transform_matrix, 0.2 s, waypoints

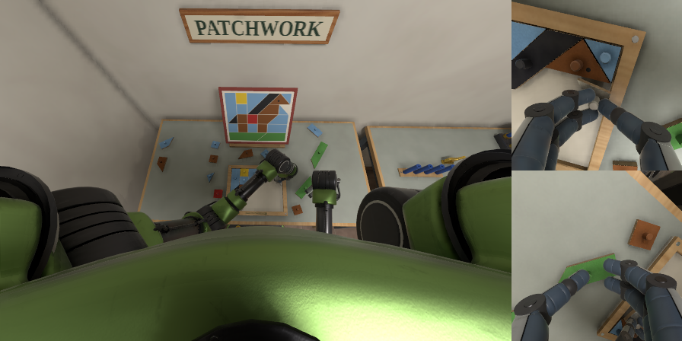R 282 -280 885, -7 10 -99, -57 81 12, 16, tips 0 -17 145, 12 16 147, -12 15 146. L 356 -141 848, -1 12 -99, 7 -99 -12, 0, tips 0 10 145, 12 -10 147, -12 -5 145. Base. Head -2 69. Camera 87 -3 1674, 36 -1 -93, -4 -100 0
right matrix: -0.816 -0.573 -0.074 0.282 -0.578 0.810 0.100 -0.280 0.003 0.124 -0.992 0.885; gripper: 0.016; thumb: 0.000 -0.017 0.145; index: 0.012 0.016 0.147; middle: -0.012 0.015 0.146
left matrix: 0.998 0.070 -0.011 0.356 0.070 -0.991 0.116 -0.141 -0.003 -0.116 -0.993 0.848; gripper: 0.000; thumb: 0.000 0.010 0.145; index: 0.012 -0.010 0.147; middle: -0.012 -0.005 0.145
base: 0.000 0.000 0.000
head: -0.037 1.199

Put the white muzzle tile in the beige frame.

right index: 0.012 0.017 0.147
left matrix: 0.998 0.069 -0.010 0.357 0.070 -0.991 0.115 -0.139 -0.002 -0.116 -0.993 0.847; thumb: 0.000 0.008 0.145; index: 0.012 -0.007 0.145
